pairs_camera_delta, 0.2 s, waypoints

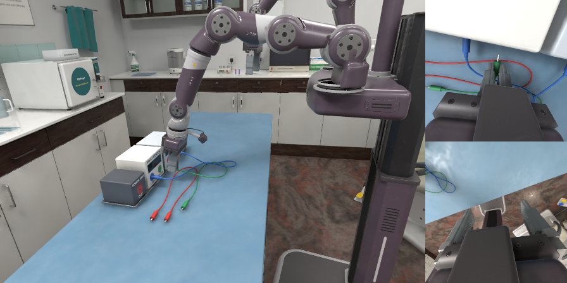R 172 -307 1142, -2 92 40, 39 -36 85, 94. L -138 91 935, -16 89 42, 25 -37 89, 12. Base. Camera 482, -4 -93 -37

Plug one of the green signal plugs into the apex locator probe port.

R: position x=+0 y=+0 z=-1 rotation rx=-0.1 ry=+0.1 rz=-0.2 | L: position x=-1 y=+0 z=+2 rotation rx=+0.2 ry=+0.4 rz=+0.3 grip=-11 | base forward=+0 left=+0 turn_left=+0.0
